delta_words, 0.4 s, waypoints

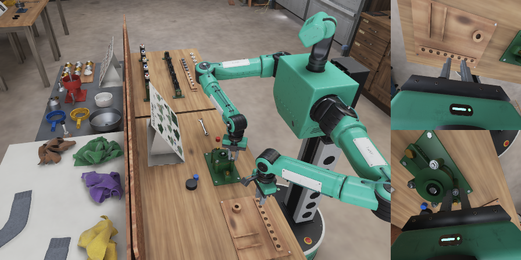R 188 980 1024, 0 100 0, 97 0 -24, 20. L 262 926 733, 0 100 0, -27 0 96, 24. Base. Camera 1083, 0 62 78, 100 -1 0

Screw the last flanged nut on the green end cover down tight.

R right 0 tipaway 0 close 20 L right 0
